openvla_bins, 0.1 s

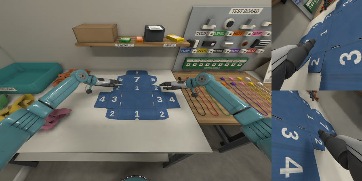R 259 20 654, -7 63 77, -76 -54 37, 25, tips 55 104 75, 27 144 97, 2 144 111. L -196 3 664, 8 63 77, -78 52 -35, 28, tips 56 -104 74, 27 -143 97, 4 -150 106. Base. Head 0 44. Camera 1286, 0 -72 -70

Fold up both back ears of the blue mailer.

118 117 134 128 128 128 76 128 128 128 128 128 128 128 131 125 131 115 136 127 127 125 78 128 128 128 128 128 128 128 127 127 128 128 128 128 128
